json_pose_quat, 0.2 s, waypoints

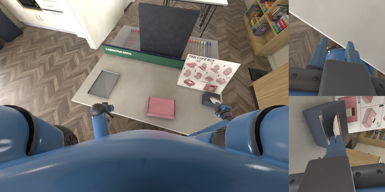R 383 -582 129, 78 -25 -57, 55 -18 82, 0. L 356 280 104, 37 5 -93, 13 -99 0, 40. Base. Head 0 63. Camera 93 0 842, 45 0 -89, 0 -100 0
{"right": {"position": [0.383, -0.582, 0.129], "rotation": [0.373, 0.718, 0.521, 0.271], "gripper": 0.000}, "left": {"position": [0.356, 0.280, 0.104], "rotation": [0.013, -0.980, -0.064, -0.189], "gripper": 0.040}, "base": [0.000, 0.000, 0.000], "head": [0.000, 1.100]}

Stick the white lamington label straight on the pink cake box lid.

{"right": {"position": [0.375, -0.579, 0.164], "rotation": [0.372, 0.718, 0.521, 0.271]}, "left": {"position": [0.357, 0.280, 0.104]}, "base": [0.000, 0.000, 0.001]}
